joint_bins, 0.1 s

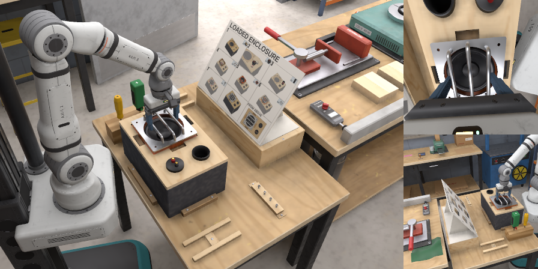R joints -27 0 131 0 49 96, 364 152 211, 0 0 -100, -94 -35 0, 88. Torso joints 478. Base. Camera 249 -859 1143, 17 69 -70, 98 -22 2

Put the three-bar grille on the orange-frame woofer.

128 129 129 128 125 128 177 128 128 128 128
